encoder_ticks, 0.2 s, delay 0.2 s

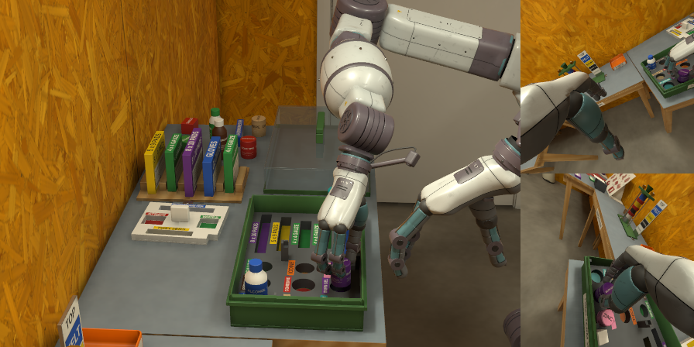R joints 142 20 -103 110 74 -50 49, 650 196 84, -2 0 -100, 62 78 -1, 29, tips 22 34 153, 30 82 154, 5 84 154. L joints 139 97 -71 124 89 -84 27, 544 500 273, 0 0 -100, -100 0 0, 119, tips 21 14 152, 30 -130 154, 6 -130 154. Torso joints 274. Base. Camera 848 1505 913, -3 -90 -44, -100 5 -2
3659,2271,875,3305,2893,1477,2604,29,22,34,153,30,82,154,5,84,154,3630,3149,1240,3454,3066,1092,2359,119,21,14,152,30,-130,154,6,-130,154,274,0,0,2048

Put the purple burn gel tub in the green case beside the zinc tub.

3651,2270,872,3305,2881,1480,2609,14,22,42,151,30,78,153,6,80,154,3630,3149,1240,3455,3066,1091,2359,119,21,14,152,30,-130,154,6,-130,154,274,0,0,2048
